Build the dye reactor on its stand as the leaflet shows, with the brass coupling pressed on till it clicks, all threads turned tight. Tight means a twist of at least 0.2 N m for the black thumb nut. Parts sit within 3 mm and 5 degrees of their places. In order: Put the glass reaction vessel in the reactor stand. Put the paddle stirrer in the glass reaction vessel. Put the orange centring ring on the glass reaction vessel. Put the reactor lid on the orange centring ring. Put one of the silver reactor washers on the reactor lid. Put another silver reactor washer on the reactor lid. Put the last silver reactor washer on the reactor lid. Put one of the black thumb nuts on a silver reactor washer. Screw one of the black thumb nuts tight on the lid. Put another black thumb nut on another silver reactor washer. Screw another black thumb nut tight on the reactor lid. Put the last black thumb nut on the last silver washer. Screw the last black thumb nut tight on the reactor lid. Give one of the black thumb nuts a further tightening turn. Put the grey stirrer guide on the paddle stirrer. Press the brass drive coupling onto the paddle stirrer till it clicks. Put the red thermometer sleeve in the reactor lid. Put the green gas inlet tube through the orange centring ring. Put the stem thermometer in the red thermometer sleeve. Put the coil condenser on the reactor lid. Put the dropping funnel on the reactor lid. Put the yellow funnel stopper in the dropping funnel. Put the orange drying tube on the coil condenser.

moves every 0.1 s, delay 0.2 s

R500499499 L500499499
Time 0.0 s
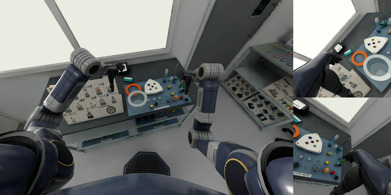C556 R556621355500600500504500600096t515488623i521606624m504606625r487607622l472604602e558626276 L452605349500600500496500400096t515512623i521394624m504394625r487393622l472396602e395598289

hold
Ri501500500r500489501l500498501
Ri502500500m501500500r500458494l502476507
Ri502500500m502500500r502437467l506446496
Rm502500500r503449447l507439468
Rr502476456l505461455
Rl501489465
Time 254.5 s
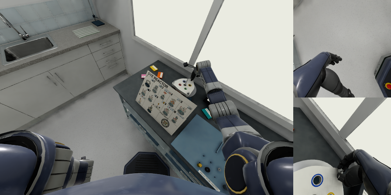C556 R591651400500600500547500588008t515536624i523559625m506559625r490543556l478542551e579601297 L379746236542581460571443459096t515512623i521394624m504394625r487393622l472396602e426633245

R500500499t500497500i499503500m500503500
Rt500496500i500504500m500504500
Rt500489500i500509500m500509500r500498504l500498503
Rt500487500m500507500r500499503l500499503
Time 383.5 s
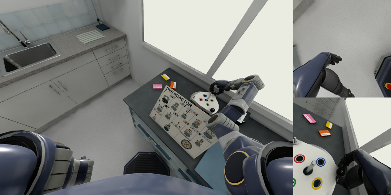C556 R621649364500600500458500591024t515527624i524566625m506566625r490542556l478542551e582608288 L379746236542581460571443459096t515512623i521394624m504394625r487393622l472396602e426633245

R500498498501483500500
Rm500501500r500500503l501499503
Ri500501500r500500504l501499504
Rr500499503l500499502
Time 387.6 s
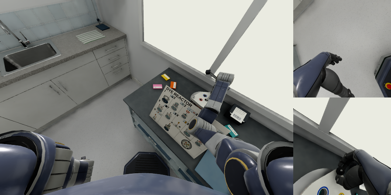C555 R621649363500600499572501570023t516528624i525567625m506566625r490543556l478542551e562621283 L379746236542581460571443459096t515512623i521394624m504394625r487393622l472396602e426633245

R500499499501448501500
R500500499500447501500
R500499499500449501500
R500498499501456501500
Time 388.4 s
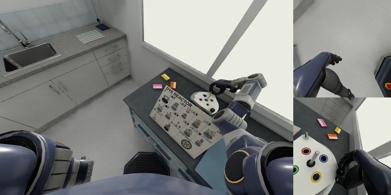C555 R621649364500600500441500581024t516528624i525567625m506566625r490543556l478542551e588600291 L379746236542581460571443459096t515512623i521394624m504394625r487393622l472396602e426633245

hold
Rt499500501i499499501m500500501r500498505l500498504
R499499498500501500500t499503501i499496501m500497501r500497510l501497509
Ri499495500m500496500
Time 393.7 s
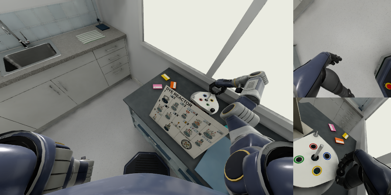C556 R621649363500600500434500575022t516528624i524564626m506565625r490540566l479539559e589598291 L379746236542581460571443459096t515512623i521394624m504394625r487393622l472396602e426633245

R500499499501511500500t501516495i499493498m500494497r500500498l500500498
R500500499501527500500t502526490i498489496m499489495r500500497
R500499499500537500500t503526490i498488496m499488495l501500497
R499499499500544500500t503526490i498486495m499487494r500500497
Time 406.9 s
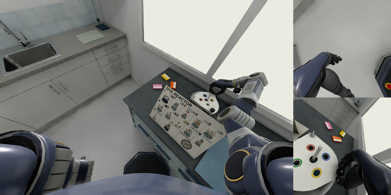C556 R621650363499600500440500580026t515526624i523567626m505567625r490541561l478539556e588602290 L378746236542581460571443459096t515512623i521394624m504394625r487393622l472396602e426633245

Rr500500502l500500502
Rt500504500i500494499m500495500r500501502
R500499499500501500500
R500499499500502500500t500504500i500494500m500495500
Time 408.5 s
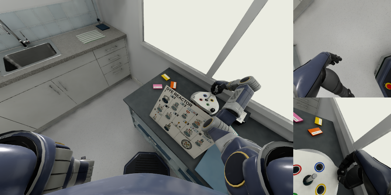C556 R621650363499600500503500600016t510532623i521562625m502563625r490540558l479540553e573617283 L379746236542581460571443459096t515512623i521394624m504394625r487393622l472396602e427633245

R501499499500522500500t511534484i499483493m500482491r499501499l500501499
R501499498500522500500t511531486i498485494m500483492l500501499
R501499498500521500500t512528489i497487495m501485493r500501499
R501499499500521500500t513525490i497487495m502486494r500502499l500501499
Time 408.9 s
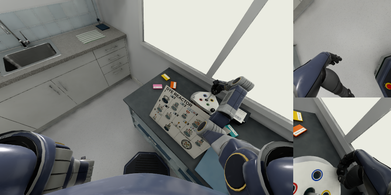C556 R621650363499600500535500594014t509533623i525561625m504563625r490541557l478541552e568621281 L379746236542581460571443459096t515512623i521394624m504394625r487393622l472396602e427633245

R501499499500522500500t514525491
R500499498500518499500t514525491i496488496m500486494
R500499498t515525491
hold
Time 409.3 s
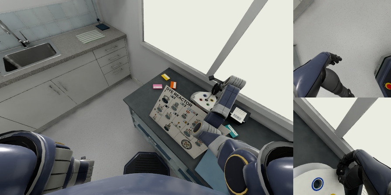C556 R622650363500600501560499580015t509532623i525562625m506562625r490543556l478542551e564622281 L379746236542581460571443459096t515512623i521394624m504394625r487393622l472396602e427633245

Rt514524491i497485494m500489495
hold
hold
R498499500500500501500t508513497i498492498m500495498
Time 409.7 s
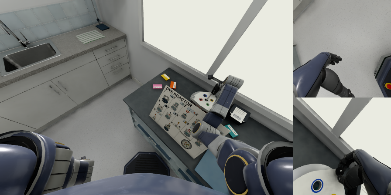C556 R622650363501600501561499579015t511532623i524563625m506561625r490543556l478542551e563622281 L378746236542581460571443459096t515512623i521394624m504394625r487393622l472396602e426633245

R498499500500496501500t499500500i500500501m499500500
R498499499499481500500t500499500i500502500m500501500
R498500499499465500500t500498500i500503500m500503500
R499500499500459500500t501497500i500503500m500503500
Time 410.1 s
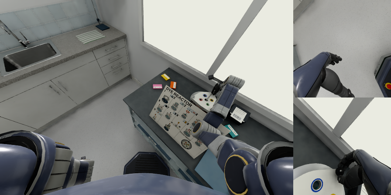C555 R622650363500600500545500590019t510530624i524566626m505563625r490543556l478542551e565621281 L379746236542581460571443459096t515512623i521394624m504394625r487393622l472396602e427633245

R499499499501458501500t500496500i500503500m500503500
R500499499501457501500i500501500
R501499499500457500500m500501499
R501499499500458500500t501499500r500499502l500499501
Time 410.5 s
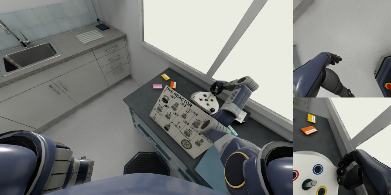C555 R621650364500600500490500599026t510527624i524569626m505567625r490543556l478542551e576615284 L379746236542581460571443459096t515512623i521394624m504394625r487393622l472396602e427633245

R501498499501461500500t503499500m501500500r500498504l500498504
R500498498501475500500t504499501r500499503l501497504
Rm501501501r500499506l501499505
hold
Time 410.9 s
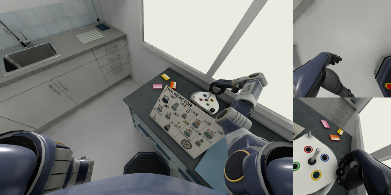C556 R621649363500600500441500580027t513526624i524568626m506567625r490541559l478540554e588602290 L378746236542581460571443459096t515512623i521394624m504394625r487393622l472396602e426633245

Rr500500504l500500503
Rt501505500i500494500m500496500r500499504l500499503
R500500500t501506500m500495500
R500500500500501500500t501506500i500494500m500495500
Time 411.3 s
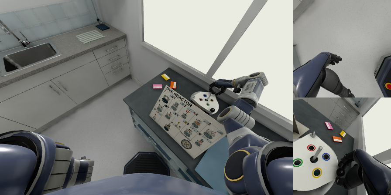C555 R621649363500600500440500580026t514526625i524567626m506567625r490541564l478539558e588602290 L379746236542581460571443459096t515512623i521394624m504394625r487393622l472396602e427633245

Rt501508498i499495499m500496499
R500500499500503500500t503528489i497486495m499488494r500500498l501501498
R500500499500510500500t505542477i496479490m499480489r500500497
R500499499500517500500t505541478r500500497l501501497
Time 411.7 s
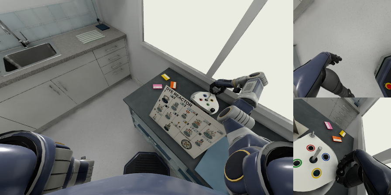C555 R621650363500600500442500581018t515530624i524562626m506564625r490540566l478539559e588603290 L379746236542581460571443459096t515512623i521394624m504394625r487393622l472396602e427633245

R501499500501521500500t506541478i497479491m499479490r500500497
R501499501501522499500t508543476i497479491m498476488r500500497l501500498
R501498501500522499500t509542477i496481492m498477488r500500497l500500498
R501498500500522500500t509537482i494485494m498481491r500500497l500500498
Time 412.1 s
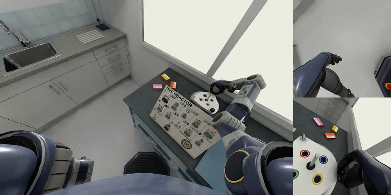C555 R621650363500600500467500594014t512532623i526559624m507565625r490540562l479540556e581611286 L379746237542581460571443459096t515512623i521394624m504394625r487393622l472396602e427633246

R501499500500522500500t510531486i494489496m497484493r500500497l500500498
R503499501500522499500t512526490i496491497m499486494l500501498
R503499500500522499500t514522492i498492497m501488495r500501498l500501498
R502499500500522500500t515520493i498492497m500488495r500501498l500501498
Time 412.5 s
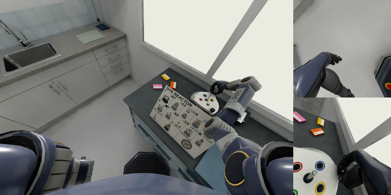C555 R621650364500600500498500600015t507532623i524560625m506565625r490540559l479540553e575617283 L379746237542581460571443459096t515512623i521394624m504394625r487393622l472396602e427633245

R502499499500523500500t516519494i498493497
R502499499500523499500t516519494r499501499l500501499
R502499499500522499500t516524491i497490496m499485494
R502499499500522500500t516530487i497486495m499483492r500502499
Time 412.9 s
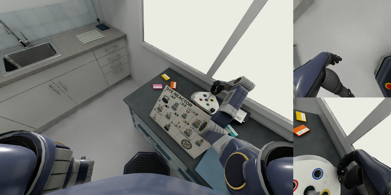C556 R621650364500600500530500595017t509531623i525561625m506565625r490541557l478541551e569620281 L379746236542581460571443459096t515512623i521394624m504394625r487393622l472396602e427633245

R503499498500523500500t509537482i496484493m499480490
R504499497500521499500t502537479i496483492m499475487
R503499495500513500500t495522487i497485493m499481491
R503498493t495518490i499483493m500482492
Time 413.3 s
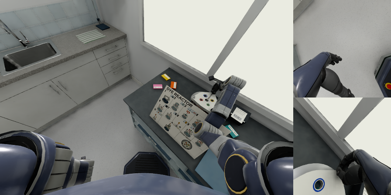C556 R621650364500600501558500581000t526550617i521557623m505561624r490542556l478542551e565622280 L379746236542581459571443459096t515512623i521394624m504394625r487393622l472396602e427633244

Rt495514493i500486495m501485494
R502499492499501499500t493509496i499488496m501487495r499501499
R501499492t491503499i498490497m499489496
Rt490498502i499493498m499492497
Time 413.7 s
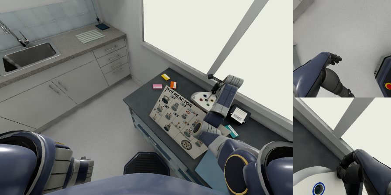C556 R621650364500600501561499579000t527552617i523556624m507560625r490543556l478542551e564622280 L378746235542581460571443459096t515512623i521394624m504394625r487393622l472396602e426633244

Rt492495503i499494498m499493497
Rt491489504i500498499m500498498r500499502l500499501
Rt489478506i500508500m500506500r500499504l501498505
Rt488471506i501514500m500511500r500498508
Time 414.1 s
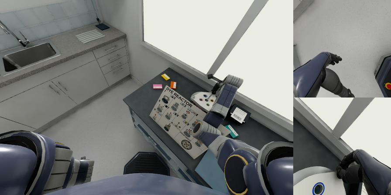C556 R621649364501600501562499579000t527551618i523558625m507561625r490543556l478542551e564622280 L379746236542581460571443459096t515512623i521394624m504394625r487393622l472396602e427633244

Rt487469506i501514500m500512500r500499505l501498507
R502504493498500501500t485468504i500508500m500508500
R502503497t489480500m500503500r500500502
Rt498497500r500500502
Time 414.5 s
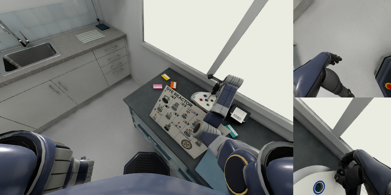C555 R622649363500600500562500578037t515521624i524572625m507573625r490541563l479539558e565622281 L379746236542581460571443459096t515512623i521394624m504394625r487393622l472396602e427633245

Rt503505500r500500502
Rt504507501
R499497499r500499501
R500488497500502500500t501502500
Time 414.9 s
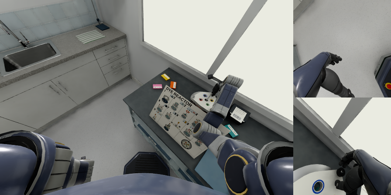C556 R621650364500600500562500579039t514519624i524572625m507574625r490541565l479539559e565622281 L379746236542581460571443459096t515512623i521394624m504394625r487393622l472396602e427633245

R502480493500504500500r500499501e497497505
R505479480500507500500
R506483465500509500500
R509492452500509500500
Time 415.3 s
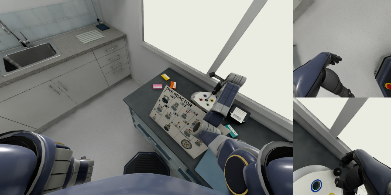C556 R622643360500600500567500575037t515521624i524572625m507574625r490540566l479539559e563622281 L379746236542581460571443459096t515512623i521394624m504394625r487393622l472396602e427633245

R510501447500509500500
R511505445500509500500
R511506445500509500500
R511506446499509501500
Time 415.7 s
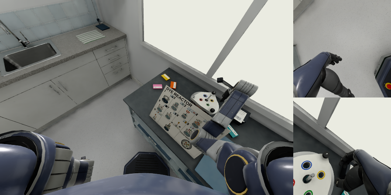C555 R626642338501600501576499564037t515521624i524572625m507574625r490540566l479539559e560628271 L379746237542581460571443459096t515512623i521394624m504394625r487393622l472396602e427633245

R511505446499509501500
R511505446499509500500
R511506446500509500500
R511506446500509500500
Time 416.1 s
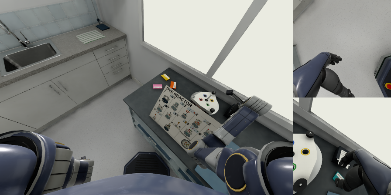C555 R631645315500600500585500553037t515521624i524572625m507574625r490540566l479539559e556632259 L379746237542581460571443459096t515512623i521394624m504394625r487393622l472396602e427633245

R510505446500508500500
R510505446499508500500
R511505446499509500500
R511506446500509500500
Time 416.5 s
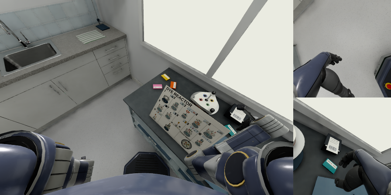C555 R635647291500600500591500542037t515521624i524572625m507574625r490540566l479539559e552634251 L379746237542581460571443459096t515512623i521394624m504394625r487393622l472396602e427633246

R511506446500509500500
R511505447500509500500
R511505447500509501500
R510506446500509500500
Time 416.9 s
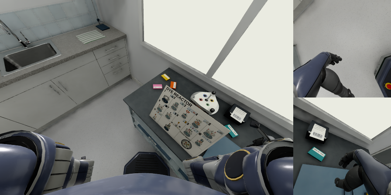C555 R640649268500600500596499529037t515521624i524572625m507574625r490540566l479539559e549635247 L379746237542581460571443459096t515512623i521394624m504394625r487393622l472396602e427633246

R510506446500509500500
R511506446499509500500
R511505447499509500500
R511505447500509500500
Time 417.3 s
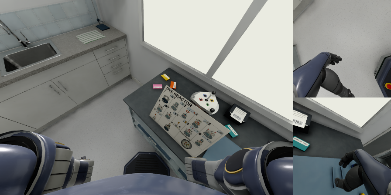C555 R644652244500600501599500516037t515521624i524572625m507574625r490540566l479539559e551635248 L379746237542581460571443459096t515512623i521394624m504394625r487393622l472396602e427633246

R511505446500509500500
R511506446499509500500
R510506447499509500500
R510505447499509500500
